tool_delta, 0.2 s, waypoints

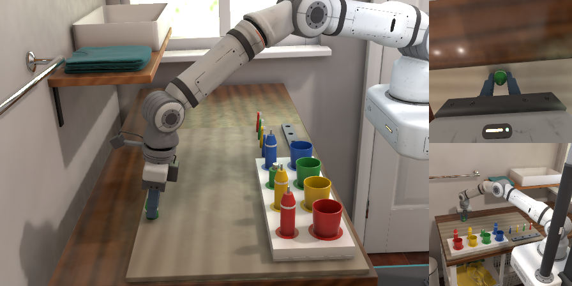R -156 536 899, -18 98 0, -1 0 100, 26. Base. Camera 570, -2 40 92, 100 4 0

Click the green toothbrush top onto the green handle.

R490502487500500500474 B500500500
